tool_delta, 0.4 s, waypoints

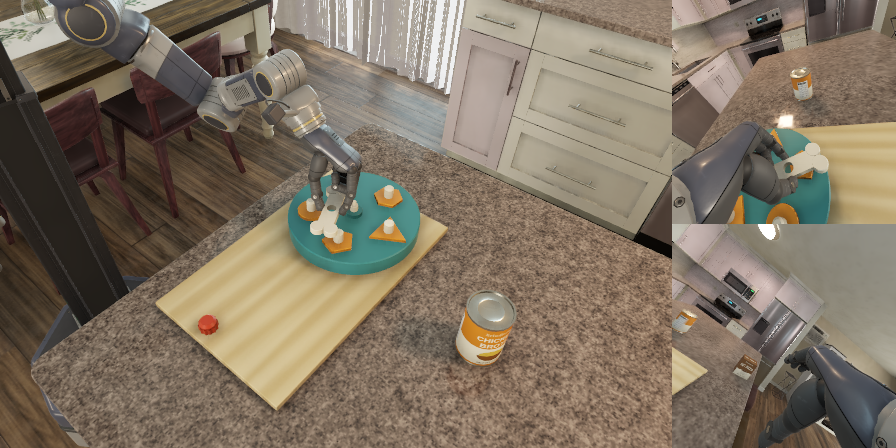R -432 482 397, 54 74 -40, 59 -67 -45, 96, tips 15 -12 123, 21 106 124, 4 106 125, -13 107 122, -28 104 102. L -6 610 650, -9 94 -33, -96 0 26, 14, tips 15 -25 125, 15 -64 126, 7 -44 67, -10 -41 60, -22 -41 54. Base. Camera 720, 0 71 70, 100 0 0

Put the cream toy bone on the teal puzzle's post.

R500500500 L464483490488500532486t501491498i501507498m500500500r500500500l500500500 B500500500
